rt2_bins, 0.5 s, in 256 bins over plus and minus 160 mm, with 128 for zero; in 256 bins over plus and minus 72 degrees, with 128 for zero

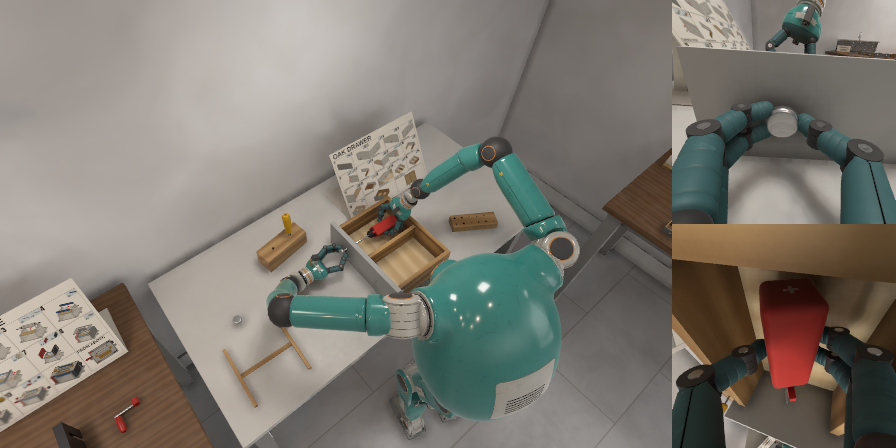R 527 35 70, 19 45 -87, -90 -28 -34, 34, tips 0 -21 142, 12 30 148, -12 31 148. L 468 236 68, 28 -96 -4, -96 -28 1, 20, tips 0 19 144, 12 -18 145, -12 -18 145. Base. Camera -333 560 1403, 56 -21 -80, -38 -93 -2

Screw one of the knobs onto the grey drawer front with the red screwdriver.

0 132 112 128 128 128 128 216 128 128 128 128 128 128 128 128 128 128 128 128 128 128 128 243 128 128 128 128 128 128 128 128 128 128 128 128
